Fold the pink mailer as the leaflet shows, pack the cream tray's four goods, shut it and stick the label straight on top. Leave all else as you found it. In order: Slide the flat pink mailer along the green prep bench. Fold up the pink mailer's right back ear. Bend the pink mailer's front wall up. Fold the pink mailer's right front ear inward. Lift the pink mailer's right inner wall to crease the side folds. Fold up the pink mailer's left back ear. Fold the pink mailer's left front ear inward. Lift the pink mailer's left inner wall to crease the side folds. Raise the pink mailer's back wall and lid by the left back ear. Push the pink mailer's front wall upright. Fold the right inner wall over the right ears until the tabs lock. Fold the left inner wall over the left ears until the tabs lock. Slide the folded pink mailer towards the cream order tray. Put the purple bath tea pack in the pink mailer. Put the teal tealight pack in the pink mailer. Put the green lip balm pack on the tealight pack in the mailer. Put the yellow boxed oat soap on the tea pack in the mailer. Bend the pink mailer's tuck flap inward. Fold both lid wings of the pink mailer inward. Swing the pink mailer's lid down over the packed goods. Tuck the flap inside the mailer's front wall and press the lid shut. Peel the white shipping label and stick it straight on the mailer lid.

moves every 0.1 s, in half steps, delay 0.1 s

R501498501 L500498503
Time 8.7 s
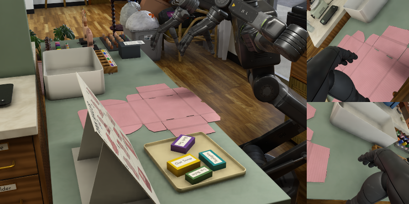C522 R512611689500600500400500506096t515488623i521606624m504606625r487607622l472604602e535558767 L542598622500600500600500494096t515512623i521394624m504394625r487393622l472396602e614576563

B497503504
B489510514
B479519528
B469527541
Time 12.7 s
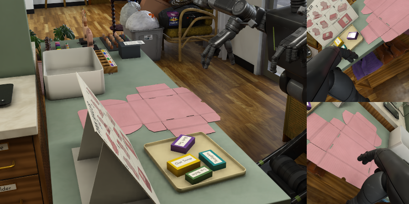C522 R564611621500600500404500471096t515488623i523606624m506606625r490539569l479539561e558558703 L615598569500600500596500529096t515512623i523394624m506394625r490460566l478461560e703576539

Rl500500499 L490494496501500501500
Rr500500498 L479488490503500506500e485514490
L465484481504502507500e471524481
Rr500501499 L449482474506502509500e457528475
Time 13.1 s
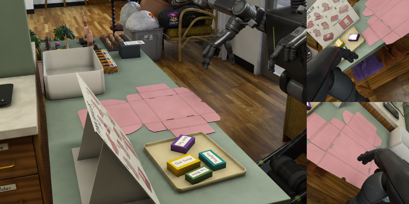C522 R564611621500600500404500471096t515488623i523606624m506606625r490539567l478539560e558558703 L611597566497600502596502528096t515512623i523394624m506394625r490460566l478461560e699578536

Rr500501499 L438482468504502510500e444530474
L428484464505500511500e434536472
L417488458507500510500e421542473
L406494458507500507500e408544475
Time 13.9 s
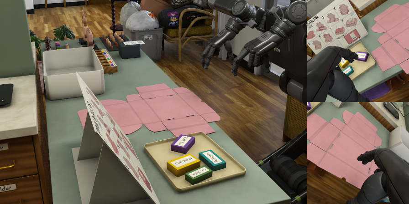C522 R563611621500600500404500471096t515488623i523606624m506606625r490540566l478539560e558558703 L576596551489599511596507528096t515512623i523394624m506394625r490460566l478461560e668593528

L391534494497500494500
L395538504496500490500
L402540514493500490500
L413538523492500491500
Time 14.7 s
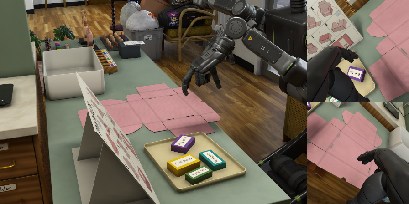C522 R563611621500600500404500471096t515488623i523606624m506606625r490540566l478539560e558557703 L538612555504600504596495526096t515512623i523394624m506394625r490460566l478461560e625602540

L479510515494500497500
hold
L499498504
hold
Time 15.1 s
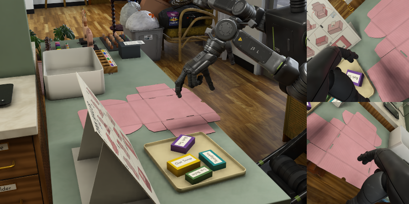C522 R563611621500600500404500471096t515488623i523606624m506606625r490540566l478539560e558558703 L535613557505600501596495526096t515512623i523394624m506394625r490460566l478461560e621602542

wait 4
L504496504
L504494504
hold
hold
hold
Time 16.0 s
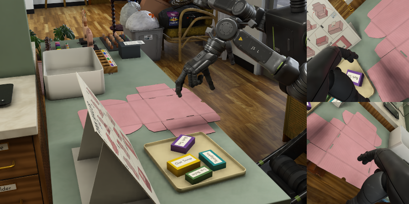C522 R563611621500600500404500471096t515488623i523606624m506606625r490540566l478539560e558558703 L535613557505600501596495526096t515512623i523394624m506394625r490460566l478461560e621601541

hold
R503500503499500499500
R507502499496502496500
R514506495492504489500e499504501
R520510489488508481500e499502501
R526512486483510477500e497506503
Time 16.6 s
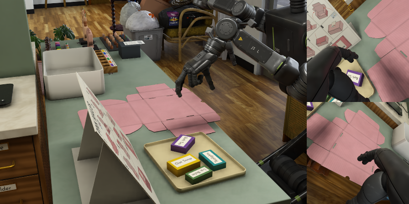C522 R566613620506600496404505473096t515488623i523606624m506606625r490540566l478539560e558558703 L535613557505600501596495526096t515512623i523394624m506394625r490460566l478461560e621602541

R533514482479514470500e493514507
R541518479477518461500e491518508
R546514475472522454500e491518508
R551508472472528449500e491520508
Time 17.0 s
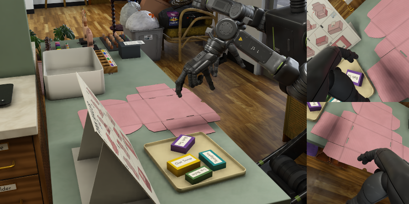C522 R573616615528594480405524482096t515488623i523606624m506606625r490540566l478539560e557560704 L535613557505600501596495526096t515512623i523394624m506394625r490460566l478461560e621602541

R558504471473534440500e491520508
R560496467471538433500e491520511
R557488467471544427500e490524515
R553476465474550419500e488530517
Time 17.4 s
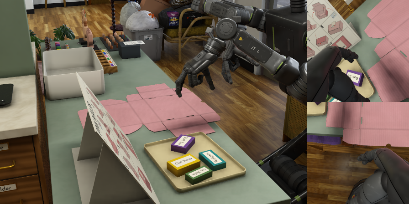C522 R586616607555568452421561496096t515488623i523606624m506606625r490540566l478539560e555564706 L535613557505600501596495526096t515512623i523394624m506394625r490460566l478461560e621601541

R547466465477552411500e490530515
R540458464480558402500e490530518
R525450465486562397500e490534518
R509444466489562391500e490538518
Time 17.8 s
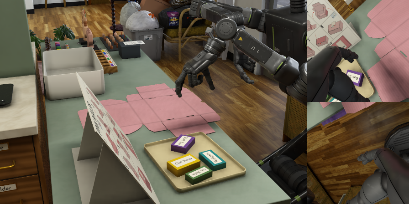C522 R595607597558519420476597505096t515488623i523606624m506606625r490540566l478539560e553569709 L535613557505600501596495526096t515512623i523394624m506394625r490460566l478461560e621602541

R491442470492562382500e491538520
R471442473496564375500
R452444477499564370500
R434452483498562366500
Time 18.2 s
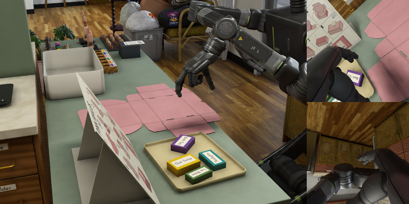C522 R588592589506481402567574490096t515488623i523606624m506606625r490540566l478539560e552577714 L535613557505600501596495526096t515512623i523394624m506394625r490460566l478461560e621601541

R410458490495560360500
R390464498489560363500
R370470509484560368500e497540523
R351474522476562375500
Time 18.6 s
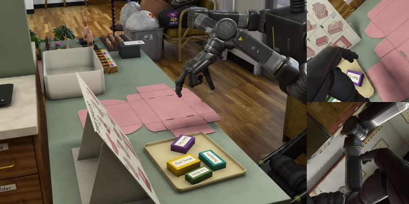C522 R564585588451499413586487451096t515488623i523606624m506606625r490540566l478539560e551585719 L535613557505600501596495526096t515512623i523394624m506394625r490460566l478461560e621602541

R333480540472566385500
R319486561470572398500
R315494582472576413500
R317506602477580422500e503530520
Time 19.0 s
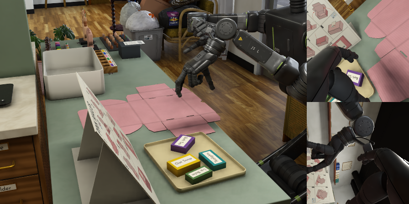C522 R531584598427530438530433432096t515488623i523606624m506606625r490540566l478539560e551590723 L535613557505600501596495526096t515512623i523394624m506394625r490460566l478461560e621602541

R334518619485578430500e504530518
R357532631494572436500e504526518
R388540631501562441500e504518518
R418546628507552441500e503516517
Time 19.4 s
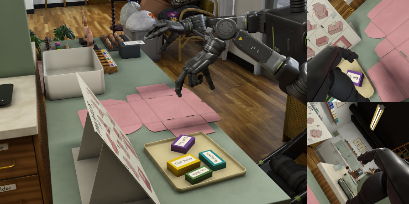C522 R496592627430568478452432444096t515488623i523606624m506606625r490540566l478539560e552596728 L535613557505600501596495526096t515512623i523394624m506394625r490460566l478461560e622601541

R443548619508542442500e504514516
R467550607509532444500e504514516
R487546596509524446500e504510513
R503542583506518449500e503510511
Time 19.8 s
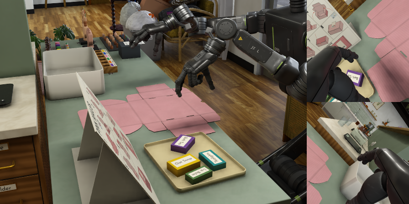C522 R488603648456590496420459456096t515488623i523606624m506606625r490540566l478539560e552598731 L535613557505600501596495526096t515512623i523394624m506394625r490460566l478461560e622601541

R513534571505512453500e503508509
R518528558505506459500e501508507
R519520548503502463500e503506506
R521516538503502469500e501504504
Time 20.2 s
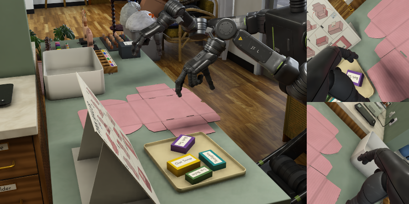C522 R493611663490600501408492461096t515488623i523606624m506606625r490540566l478539560e553601735 L535613557505600501596495526096t515512623i523394624m506394625r490460566l478461560e622602541

R518508530502500476500e501502504
R515506521500500483500e500504503
R511502514500500489500
hold
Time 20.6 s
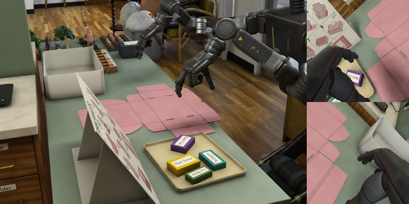C522 R496613668503600502408504461096t515488623i523606624m506606625r490540566l478539560e554601736 L535613557505600501596495526096t515512623i523394624m506394625r490460566l478461560e621602541

R503498503
L501498501
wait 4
R504496501
hold
R503496503
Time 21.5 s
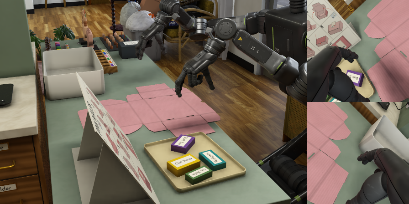C522 R496613668505600502408505461096t515488623i523606624m506606625r490540566l478539560e554601736 L535613557505600501596495526096t515512623i523394624m506394625r490460566l478461560e621602541

hold
hold
hold
R487540496 L487542496
R473584490 L473584490
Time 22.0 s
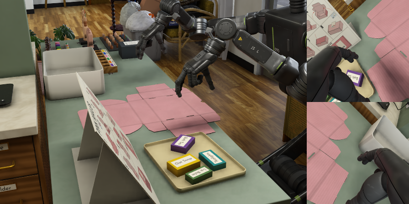C522 R496613668504600502408505461096t515488623i523606624m506606625r490540566l478539560e554601736 L535613557505600501596495526096t515512623i523394624m506394625r490460566l478461560e621602541

R466610485 L466608485
R470600487 L469598488
R477592491 L477592491
R486584494 L486584494
